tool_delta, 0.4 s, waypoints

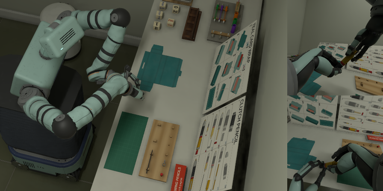R 4 1619 1050, -4 78 62, 81 39 -44, 22, tips 13 22 104, 18 57 105, 3 56 105. L -1 1657 1087, 66 38 -65, -74 49 -47, 10, tips 11 -27 105, 16 -50 105, 4 -50 105. Base. Camera 1777, 2 84 54, 100 -2 0

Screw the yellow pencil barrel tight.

R498495501492510514487t500507500i500493500m501493500 L500500500500500500490t502474489i501515494m500511494 B500500500
